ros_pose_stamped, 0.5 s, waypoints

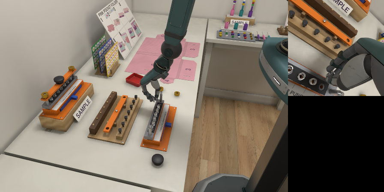R 490 -131 880, -24 9 -97, 91 -32 -25, 4, tips 15 36 124, 24 54 125, 6 55 125. Base. Camera 469 657 1486, 6 -79 -60, -100 -8 0
pose: {position: {x: 0.4897, y: -0.1311, z: 0.8802}, orientation: {x: -0.809, y: -0.574, z: 0.072, w: 0.104}}
gripper: {position: 0.0035}
thumb: {thumb_x: 0.0154, thumb_y: 0.0356, thumb_z: 0.1240}
index: {index_x: 0.0243, index_y: 0.0536, index_z: 0.1255}
middle: {middle_x: 0.0062, middle_y: 0.0547, middle_z: 0.1252}
base: {forward: 0.0000, left: 0.0000, turn_left: 0.000}

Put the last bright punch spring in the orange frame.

pose: {position: {x: 0.4675, y: -0.1306, z: 0.8772}, orientation: {x: -0.809, y: -0.567, z: 0.089, w: 0.127}}
gripper: {position: 0.0000}
thumb: {thumb_x: 0.0164, thumb_y: 0.0396, thumb_z: 0.1230}
index: {index_x: 0.0233, index_y: 0.0506, index_z: 0.1245}
middle: {middle_x: 0.0057, middle_y: 0.0519, middle_z: 0.1234}
